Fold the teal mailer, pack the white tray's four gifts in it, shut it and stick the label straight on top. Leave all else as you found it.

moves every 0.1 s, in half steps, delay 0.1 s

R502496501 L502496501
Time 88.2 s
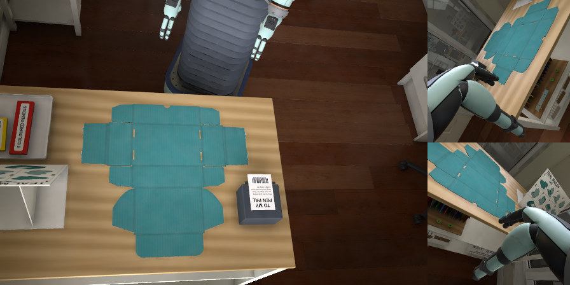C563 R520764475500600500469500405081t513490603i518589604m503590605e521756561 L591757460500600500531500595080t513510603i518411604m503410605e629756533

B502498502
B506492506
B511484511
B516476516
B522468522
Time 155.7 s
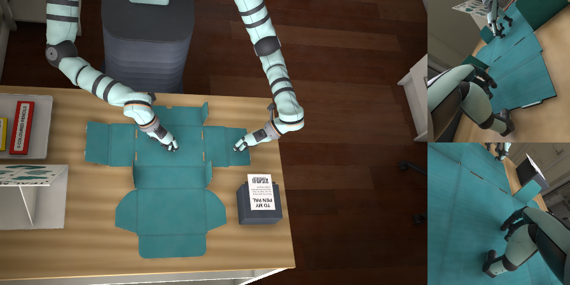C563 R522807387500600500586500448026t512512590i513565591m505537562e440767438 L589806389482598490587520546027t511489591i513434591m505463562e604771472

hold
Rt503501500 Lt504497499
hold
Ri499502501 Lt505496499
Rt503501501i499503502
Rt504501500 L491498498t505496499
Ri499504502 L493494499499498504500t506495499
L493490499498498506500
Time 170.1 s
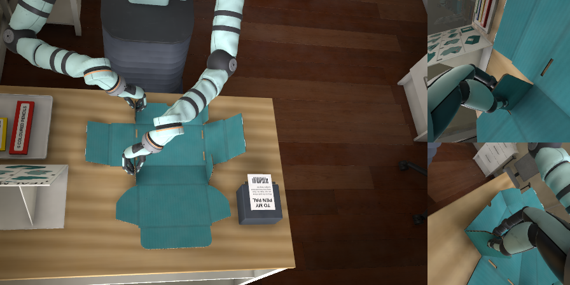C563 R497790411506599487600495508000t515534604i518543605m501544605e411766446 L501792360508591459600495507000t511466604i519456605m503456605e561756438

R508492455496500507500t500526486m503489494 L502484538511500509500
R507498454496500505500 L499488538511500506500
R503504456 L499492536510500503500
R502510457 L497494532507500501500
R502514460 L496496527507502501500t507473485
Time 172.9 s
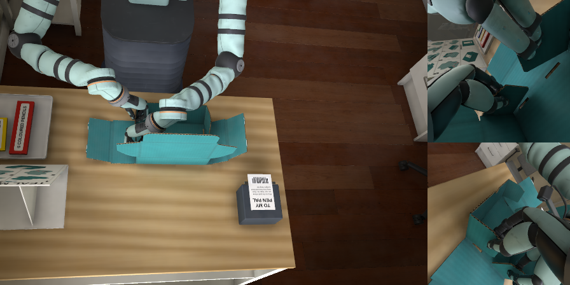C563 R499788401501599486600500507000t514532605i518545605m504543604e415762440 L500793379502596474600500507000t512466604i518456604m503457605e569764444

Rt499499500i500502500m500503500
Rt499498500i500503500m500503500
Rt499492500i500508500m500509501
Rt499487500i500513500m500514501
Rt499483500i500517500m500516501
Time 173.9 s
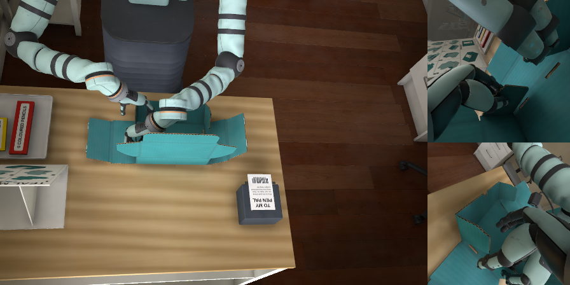C563 R498781402503599486600498507068t513499605i518580606m504579606e414760439 L500793379502596474600500507000t512466604i518456604m503457605e569764444

R472494506510498469500i500507498
R469510503511498465500e479544558
R469516503509498464500i500503499e486546558
R469518503509498464500e488540555
R466522500511498465500e494538552
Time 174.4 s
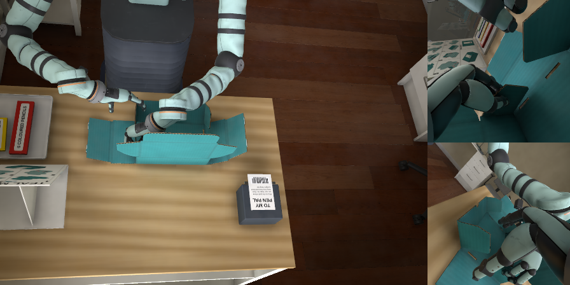C563 R491781404534594496594467507081t513489603i518588605m504589605e407766450 L500793379502596474600500507000t513466604i518456605m503457605e569764444

R456536500511500465500
R455544502509500471500
R473526501504500485500
hold
R504498501500500500500
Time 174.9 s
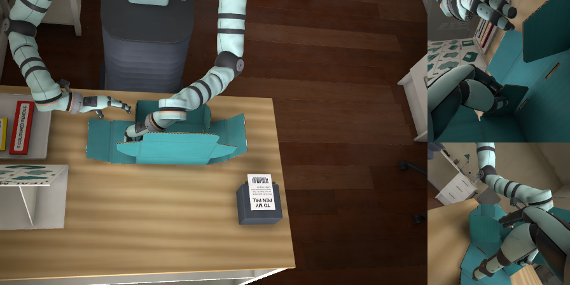C563 R482788404556583502583444505081t513489603i518589604m504589605e405774462 L500793379502596474600500507000t513466604i518456605m503457605e569764444

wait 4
R502498501
hold
R503498503
hold
hold
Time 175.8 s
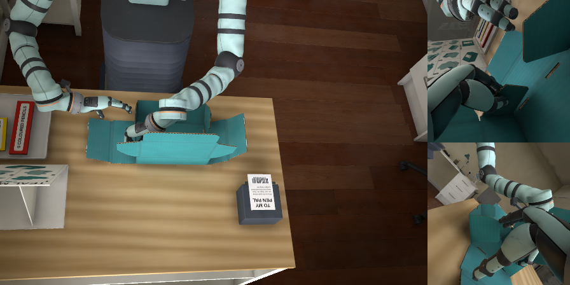C563 R482789404556583502583444505081t513489603i518589604m504589605e406774462 L500793379502596474600500507000t513466604i518456605m503457605e569764444

Rt506501501i500504499m500505500
Rt513492497i501507497m500514496
Rt513492497i502506497m500515495
Rt513494496i502506497m500515494
Rt513497497i502506497m500515493
Rt512499498m500512493
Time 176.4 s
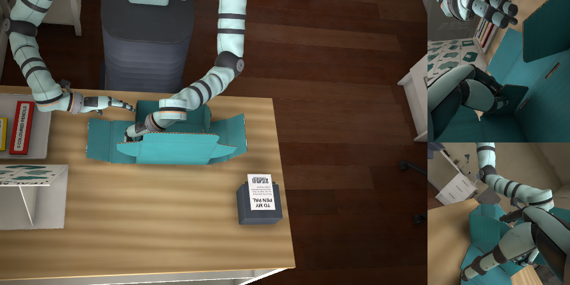C563 R482789404556583502583444505081t527482600i519593603m504606600e406774462 L500793379502596474600500507000t513466604i518456605m503457605e569764444

Rt510500498i501506497m500510494
Rt512500496i500506496m500507495
Rt513501496i500506497m500505497
Rt511501496i500506496m500505497
Rt510501496i501506496m500504497
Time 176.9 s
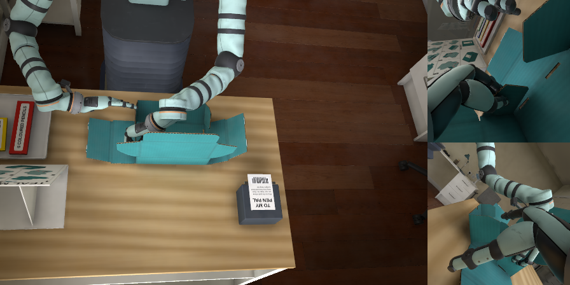C563 R482789404556583502583444505081t547482595i520600599m504621591e406774462 L500793379502596474600500507000t513466604i518456605m503457605e569764444

Rt510501495i501506496m500504497
R503498503502498501500t510501495i501507494m500504496
R512504505t510502494i501506495 L503506505
R522512505t509502494i500505495 L505506507
R528516507t509502494 L506506508
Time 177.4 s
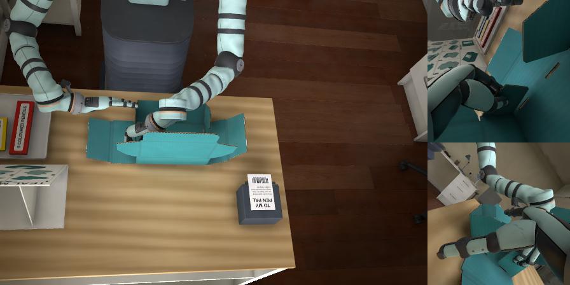C563 R483789404555583504583445505081t563483588i521609593m504628586e406775462 L500793379502596474600500507000t513466604i518456605m503457605e569764444

R528516507i500505495 L505506509503502500500
R526516509500500500500t506502496i501505495 L505506509
R525516508t507502495i501505495 L504506508
R523520506t507502494i501505495 L503504505
R520520504t507503493i500505495
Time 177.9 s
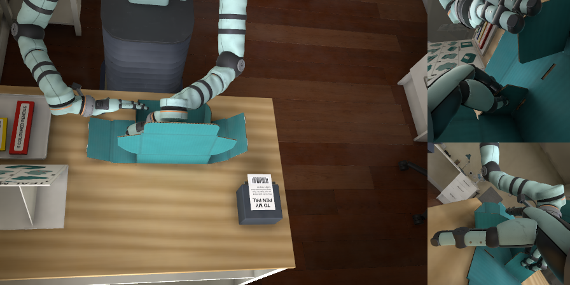C563 R490795406555583504583444505081t574487580i522613590m504629585e411778462 L501794380501597474600500506000t513466604i518456605m503456605e570765445

R512512502t508503492i500505495
R504502501500500500500t506503494i500505495
Rt505502495i501504495
Rt505503494i501504495 L503504503500500500500
Rt506503493i501504495
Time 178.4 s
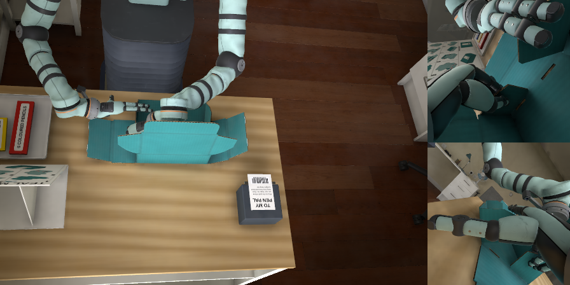C563 R493798406556583504583444505081t585491570i522619584m504629585e413779463 L501794380501597474600500506000t513466604i518456605m503456605e570765445

Rt506504492
R500498503t505504492
R502508504t506504491i500501499
R505516504t504503492
R507514495t504503493
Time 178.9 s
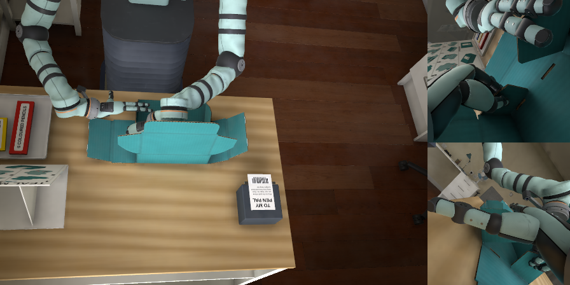C563 R493799406556583504583444505081t594496557i523622580m504629585e414779463 L501794380501596474600500506000t513466604i518456605m503456605e570765445

R506506484t504504491i500500499
R506506471t504505491i499501499m500500501
R508508462t504505490i499502497m500498503
R509510458t503504492i499502496
R509514458t502504491i499501498m501497503
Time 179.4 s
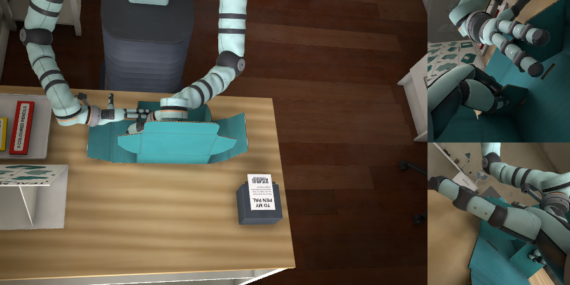C563 R494801400556583504582444505081t600503544i523625575m503629585e418778458 L501794380501596474600500506000t513466604i518456605m503456605e570765445

R508516462t502505490i499499501m502499502
R508516465499500502500i500499502m501501499
R507518469i501498503m500502498
R506518477
R503512487i501496505
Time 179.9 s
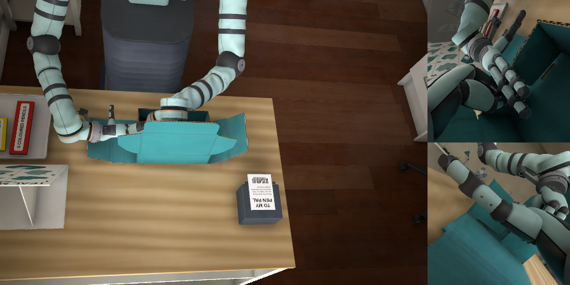C563 R496806390556583505582444505081t603509532i523625575m505628587e425775450 L501794380501596474600500506000t513466604i518456605m503456605e570765445

Ri501494508
R500502500i500491510
Ri500489511
Ri500490510
Ri501493507
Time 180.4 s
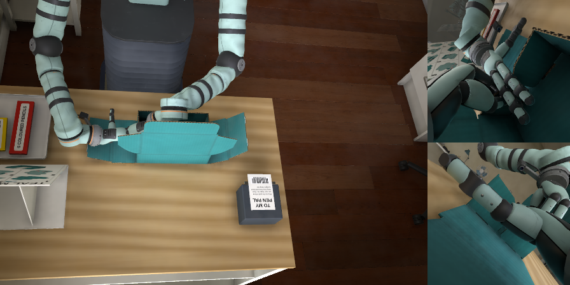C563 R497807388556583504582444506081t603509531i522619583m505629586e427775449 L501794380501597474600501506000t513466604i518456605m503456605e570765445

Ri502498503 Lt505478490i499513494m501508496
Ri504501499 L502502504t502492497i500504498m500503499
R502504501i506504496 L502500504t500501500i500499500m500499500
Ri507505494 L502500504t500501500i500499500
Ri506504494 L502498504t500502500i500499500m500499500
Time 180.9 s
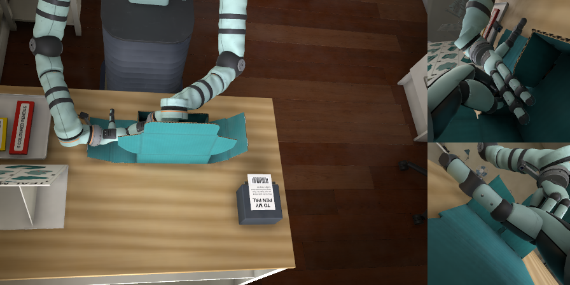C563 R497807388556583503582444505081t603509531i522620582m506630585e427775449 L501794380501597474600500506000t513467604i518455605m503455606e570765445

Ri504500499m498499501 Lt501502500i500498500m500498500
Ri501500500 Lt501506500i500494500m500493500
Ri499500499 Lt500505500i500492500m500493499
Ri498501499 Li501491500
Ri497500500 Li501492500m500499500
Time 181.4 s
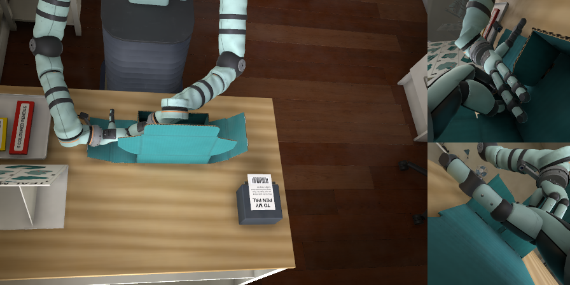C563 R497807388557582503582443505081t603509531i524625575m505630585e427775449 L502794380501597475600500507010t513472604i517451605m503449605e570765445

Ri497499501m499499501 L497496503t500501500
Ri498497504 L497488500i501495501
Ri500493509m498497503 L498480499
Ri502489512m498496504 L500466500
Ri504489512m498496504 L502454501i500502500
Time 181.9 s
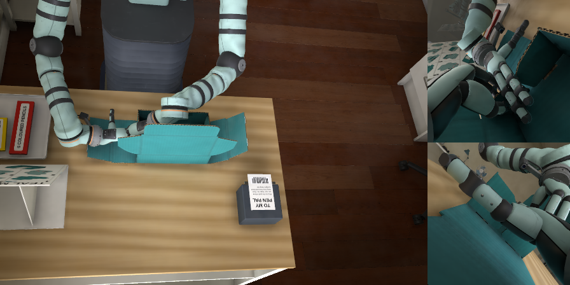C563 R497807388556582503582443505081t603509531i521623578m504629585e427775449 L501792380501597474600500506016t513474604i518443605m503447605e570764444

Ri505490510 L500448503i499505500
Ri505495506m499499502 L501448506
Ri505500501m500499503 L501468506
Ri504504495 L500488503
Ri503504495m500499501
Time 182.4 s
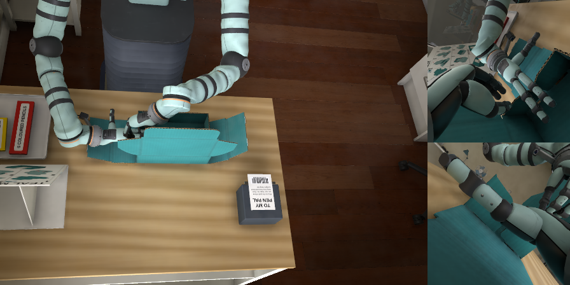C563 R497806388557582504582443505081t603509531i523618585m503629586e427775448 L501781381501597474600500506014t513474604i517447605m503447605e572759441

Ri502504494m499502497
Ri500504494m498505494
Ri499504494m496505494
Ri499504494m495504494 L501498498
Ri500504494m495504493 L501500498
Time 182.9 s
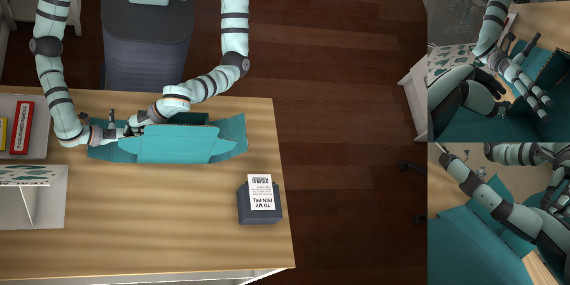C563 R497807388556582504582443505081t603509531i523625576m504633581e427775449 L501781381501597474600500506014t513474604i517447605m503447605e572759441

Ri501501498m497500499
Ri502498503m500495506
Ri502495508m505489514
Ri502493510m508490512
Ri502492510m508493509
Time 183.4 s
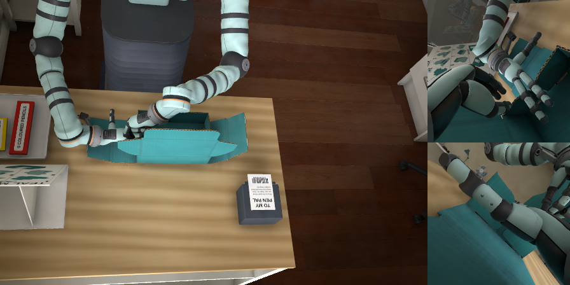C563 R497807388556583504582444505081t603509531i523625575m503629584e427775449 L501781380501597474600500506014t513474604i517447605m503447605e572759441

Ri502492510m506495506 L502496501t500502500i500499500m500498500
Ri501492508m500496505 L531488510501494506500t500508500i500493500m500493500
Ri500494506m494500500 L573474521504486514500t500513500i500488500m500487500
Ri500497502m488503496 L596468528505482519500t500516500i500484500m500484500e578522544
Ri500501499m488506493 L604468528506482521500t500514500i500486500m500486500e577522551
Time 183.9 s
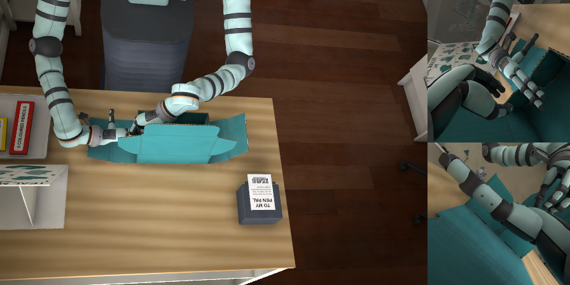C563 R496807388556582504582443505081t603509531i523617585m509626589e427775449 L509778383498597475599505511027t513481604i517441605m503441605e579761444

Ri501504496m488505492 L602468527506482521500
Ri501505495 L601468529506482521500t500505500
Ri502504496m499499501 L601468529506482521500
Ri502501499m506501500 L601470526505482519500e563502562
Ri502497503m512501498 L603478523505484519500e553506564
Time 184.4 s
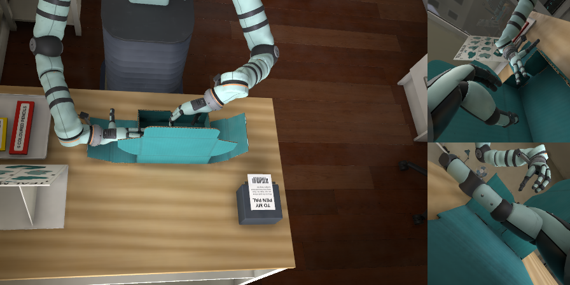C563 R497807388556583504582444506081t603509531i522625576m497633580e427775449 L536770391483596478593524529055t513495604i517427605m503427605e601764460

Ri502497504m512502497 L604490521503484518500e546506567
Ri502495506m512501497 L605502517500484518500e535510568
Ri500492509m505501497 L606512512499486517500e525510564
Ri500491510m496499502 L606516512497488516500e518510556
Ri499491509m488498504 L605518511497488516500e512510549
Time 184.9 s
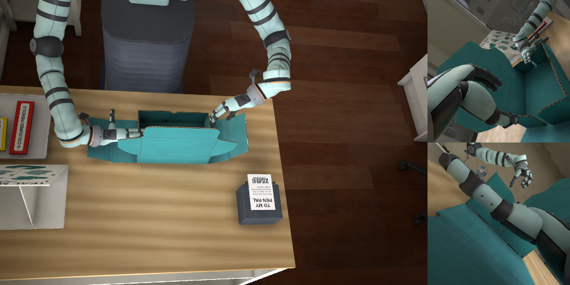C563 R497807388556583504582444505081t603509531i523621581m513635577e427775449 L565768395469592475582539542055t513495604i517427605m503427605e613767479

Ri499494506m488498504 L606518510497486516500e509506539
Ri500498502m488497504 L606518510497486516500e507504532
Ri502503497m488496504 L596534509499488514500e501506521
Ri504506494m492495505 L585554507498490512500
Ri505506493m498496506 L561574504499492507500
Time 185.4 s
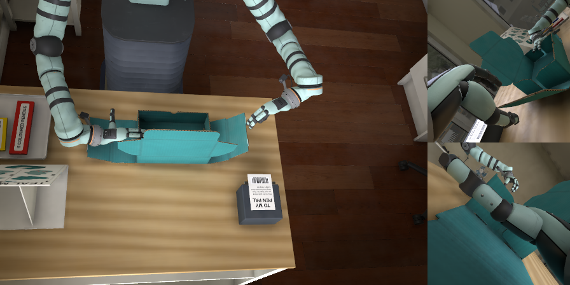C563 R497807388556583504582444505081t603509531i521618584m498633580e427775449 L594775398459585468569552550055t513495604i517427605m503427605e615769489

Ri505505493m507495506 L533592501
Ri504500499m512493508 L513570500
Ri503500499m512492508 L502526501
Ri501500500m510492507
Ri500501499m503496504
